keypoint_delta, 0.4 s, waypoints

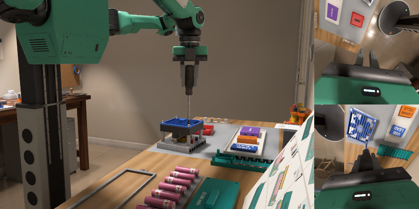R 107 67 901, 0 100 0, 100 0 -3, 29. L 108 -133 1275, -1 100 -1, -98 0 18, 18. Base. Camera 309, 0 15 99, 100 1 0

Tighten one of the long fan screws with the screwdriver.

R505495500530500487463499516 L500500500 B500500500
